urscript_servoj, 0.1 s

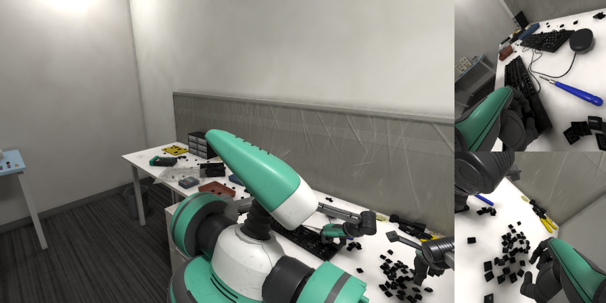R joints 143 79 -122 121 74 -57 38, 551 -288 87, 1 1 -100, 99 14 1, 10, tips 18 29 107, 17 65 108, 7 43 74, -10 40 66, -22 39 59. L joints 110 -9 -103 56 77 -115 149, 582 -9 16, 3 8 -100, -3 -100 -8, 3, tips 17 -35 105, 18 -60 107, 7 -45 64, -10 -42 57, -22 -41 52. Torso joints 107. Base. Camera -255 -308 702, 64 70 -33, 74 -68 -1
servoj([2.4893, 1.3864, -2.1212, 2.1032, 1.2924, -0.9965, 0.6687]) # right
rq_move(229) # right
set_thumb([0.018, 0.029, 0.107]) # right
set_index([0.017, 0.065, 0.108]) # right
set_middle([0.007, 0.043, 0.074]) # right
set_ring([-0.010, 0.040, 0.066]) # right
set_little([-0.022, 0.039, 0.059]) # right
servoj([1.9258, -0.1535, -1.8057, 0.9694, 1.3462, -2.0113, 2.5984]) # left
rq_move(248) # left
set_thumb([0.017, -0.035, 0.105]) # left
set_index([0.018, -0.060, 0.107]) # left
set_middle([0.007, -0.045, 0.064]) # left
set_ring([-0.010, -0.042, 0.057]) # left
set_little([-0.022, -0.041, 0.052]) # left
set_torso([0.107])
set_base([0.000, 0.000, 0.0000])

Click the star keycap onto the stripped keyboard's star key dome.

servoj([2.4884, 1.3846, -2.1217, 2.1008, 1.2931, -0.9951, 0.6682]) # right
set_thumb([0.017, 0.029, 0.107]) # right
set_index([0.018, 0.064, 0.108]) # right
set_middle([0.007, 0.044, 0.074]) # right
set_little([-0.021, 0.039, 0.059]) # right
servoj([1.9172, -0.1593, -1.8107, 0.9584, 1.3417, -2.0054, 2.5961]) # left
rq_move(254) # left
set_thumb([0.018, -0.037, 0.105]) # left
set_index([0.019, -0.056, 0.105]) # left
set_little([-0.021, -0.041, 0.052]) # left
set_base([0.000, 0.000, 0.0001])
